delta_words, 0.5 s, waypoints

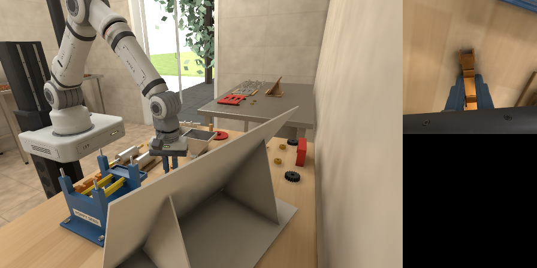R -104 379 572, 0 100 0, -100 0 7, 14. Base. Camera 1245, -1 39 92, 100 2 0

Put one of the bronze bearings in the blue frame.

R left 44 up 107 near 39 ccw 32 close 14 B500500500
